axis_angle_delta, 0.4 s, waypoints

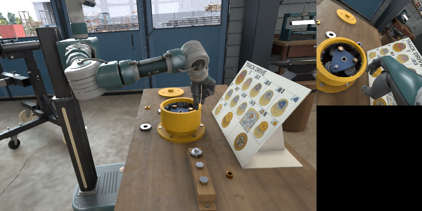R 530 -416 162, 2 0 -100, 57 82 1, 38, tips 15 21 124, 24 74 125, 7 74 126, -10 40 66, -22 39 60. Base. Camera 305 -1056 453, 10 91 -40, 99 -13 -6

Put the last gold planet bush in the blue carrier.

position: 0.8 -8.2 -1.3; rotation: -0.01 -0.01 -1.00 26.5; gripper: 3.8; thumb: 0.0 0.0 0.0; index: 0.0 0.0 0.0; middle: 0.0 0.0 0.0; ring: 0.0 0.0 0.0; little: 0.0 0.0 -0.1
base: 0.0 0.0 0.0
